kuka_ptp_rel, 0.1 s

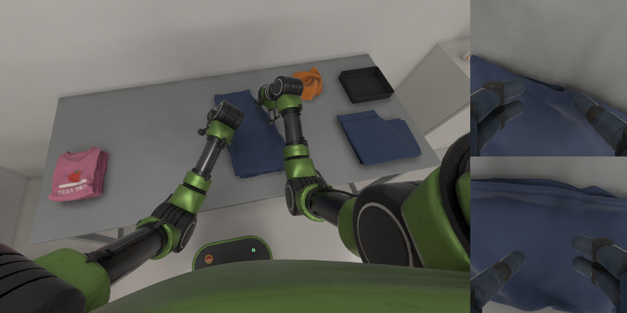R joints 6 17 89 21 -71 147, 628 -237 123, 1 -1 -100, -89 -45 0, 45, tips 0 -32 146, 12 30 147, -12 30 147. L joints -35 19 86 -33 -81 -125, 555 -35 122, 0 0 -100, 93 38 0, 46, tips 0 32 146, 12 -31 147, -12 -31 147. Torso joints 698. Base. Camera 93 -10 883, 44 -8 -90, -18 -98 0

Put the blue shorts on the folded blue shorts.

R: PTP_REL {A1 -0.01, A2 -0.02, A3 0.05, A4 -0.01, A5 -0.01, A6 0.01}
R: GRIP(45.0)
L: PTP_REL {A1 0.00, A2 -0.02, A3 0.05, A4 0.00, A5 -0.01, A6 0.00}
L: GRIP(46.5)
SET_base({forward 5.8, left 24.1, turn_left -2.71})
